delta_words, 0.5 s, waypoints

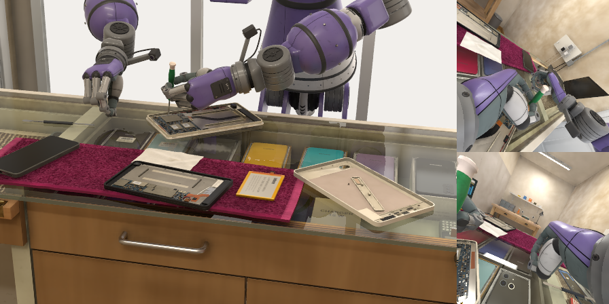R -225 506 1347, 4 82 -57, -22 -55 -81, 0, tips 17 40 106, 19 53 108, 7 44 71, -10 41 63. L -113 462 1427, -82 19 55, 50 -23 83, 2, tips 18 -34 106, 19 -57 108, 6 -45 65, -10 -43 57. Camera 538, 1 39 92, 100 -2 0

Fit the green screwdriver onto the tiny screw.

R up 1 open 1t500501500i500498499m500500500r500500500 L left 2 near 1 close 2t500498499i501504497m500500500r500500500
